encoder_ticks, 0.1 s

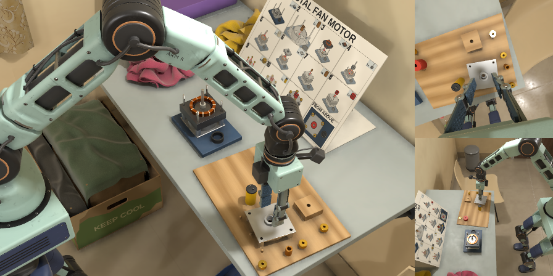R joints 29 43 0 96 0 41 -17, 493 -255 83, 1 0 -100, -21 -98 0, 46. Torso joints 410. Base. Camera -60 -761 1092, 41 55 -73, 80 -59 0
2382,2539,2053,3136,2047,2513,1859,46,410,0,0,2048

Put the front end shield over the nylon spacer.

2377,2546,2051,3135,2045,2508,1863,46,410,0,0,2048
